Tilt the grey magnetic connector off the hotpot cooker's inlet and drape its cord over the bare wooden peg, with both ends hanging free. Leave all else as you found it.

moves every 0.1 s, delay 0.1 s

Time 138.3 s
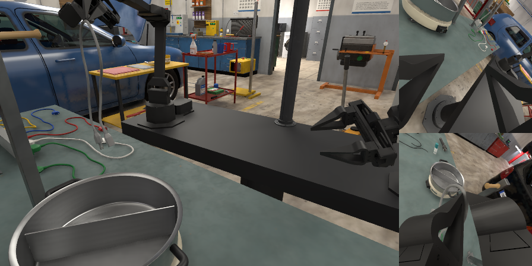C524 R438498398510545411448426457005 L561558369406531515504467594066

R484482463
R481479460
R478477459
R475478462
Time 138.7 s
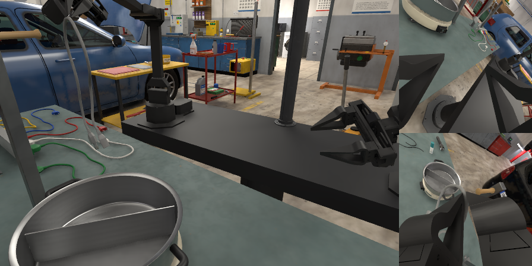C524 R434496386510547412448427455005 L561558369406531515504467594066

R473481466
R472485470
R472488473
R474491477
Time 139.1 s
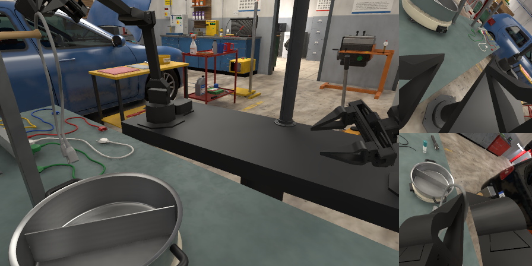C524 R427495374510547412448427455005 L561558369406531515504467594066

R477494483
R484499492
R491504501497500500500
R496504507
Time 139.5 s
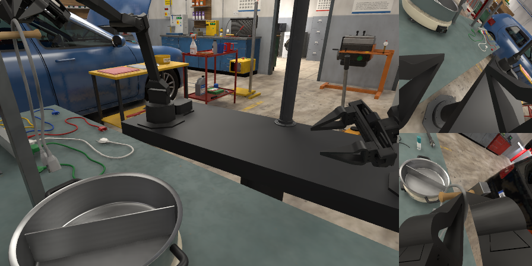C524 R420498368510547412448427456005 L561558369406531515504467594066

R500501510497501501500
R501492511
R500491510
hold
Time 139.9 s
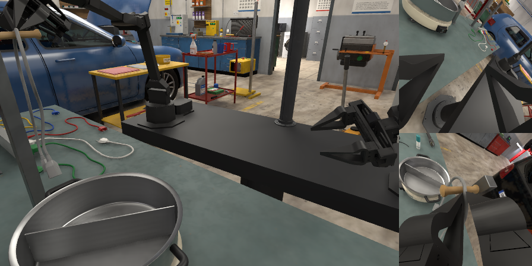C524 R420502368510546412447428456005 L561558369406531515504467594066

hold
hold
hold
hold
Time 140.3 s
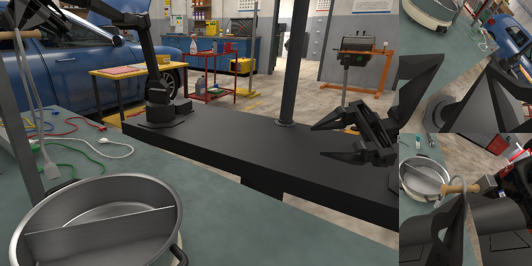C524 R420502368509546412447427457005 L561558369406531515504467594066

R500489506498500502517
hold
hold
hold
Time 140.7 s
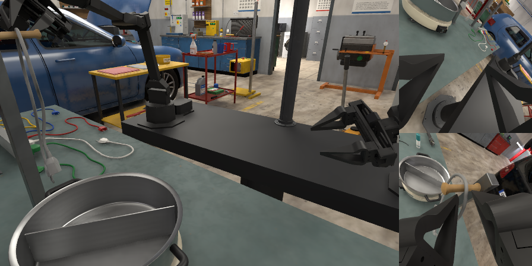C524 R420503368509546412447428456022 L561558369406531515504467594066

R500484510
R501478520
R500472533498499501505
R499466547
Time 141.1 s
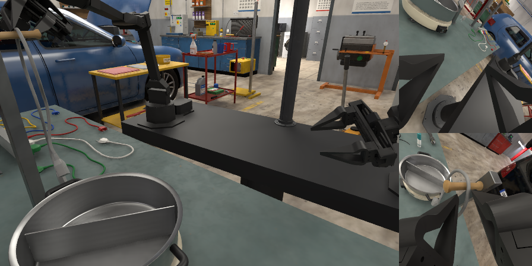C524 R420503370510548413447428455022 L561558369406531515504467594066

R497467559497500501513
R497474569
R499480572497501501506
R501484563
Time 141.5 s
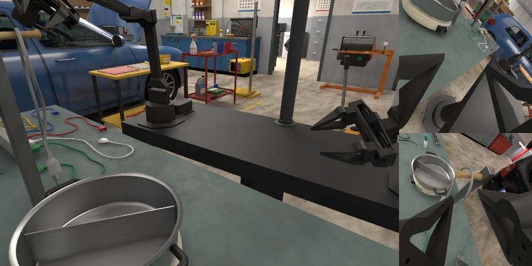C524 R419498386510548413447428454045 L561558369406531515504467594066

R502486547
R503488529
hold
hold
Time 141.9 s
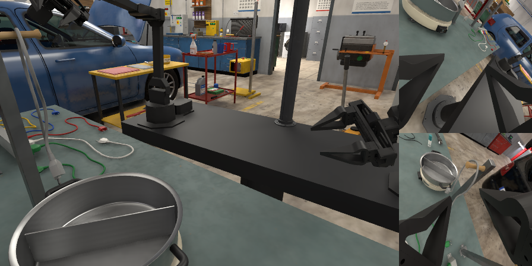C524 R418497399510548413447428455045 L561558369406531515504467594066

hold
hold
hold
hold
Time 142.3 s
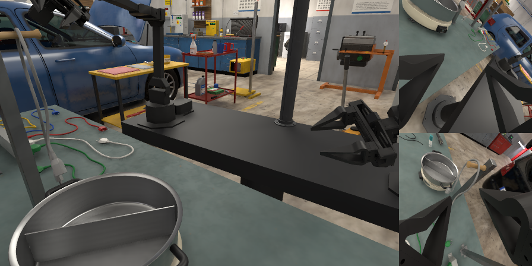C524 R418498399510548413447429454045 L561558369406531515504467594066

hold
hold
hold
hold
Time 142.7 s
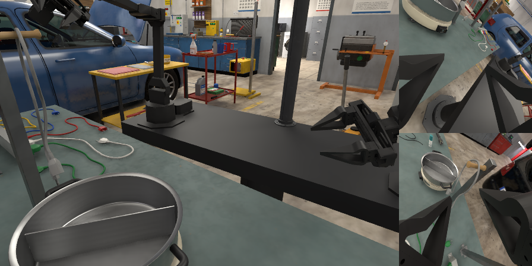C524 R418498399510548413447429454045 L561558369406531515504467594066

hold
hold
hold
hold
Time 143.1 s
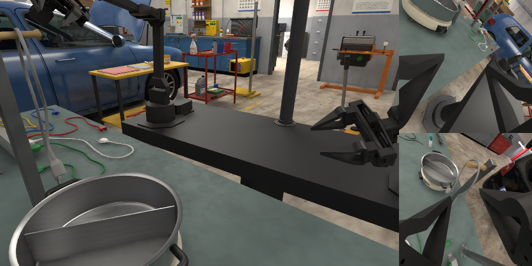C524 R418498399510548413447429454045 L561558369406531515504467594066

hold
hold
hold
hold
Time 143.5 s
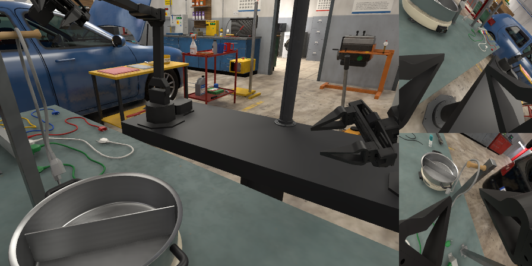C524 R418498399510548413447429454045 L561558369406531515504467594066

hold
hold
hold
hold
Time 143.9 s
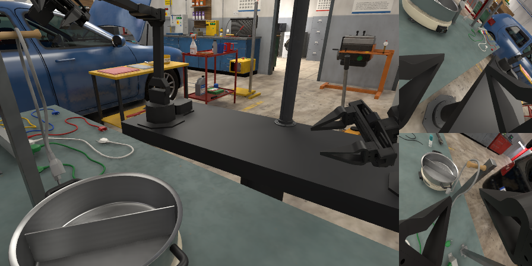C524 R418498399510548413447429454045 L561558369406531515504467594066

hold
hold
hold
hold
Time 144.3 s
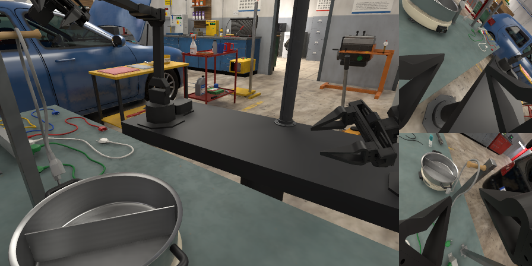C524 R418498399510548413447429454045 L561558369406531515504467594066

done
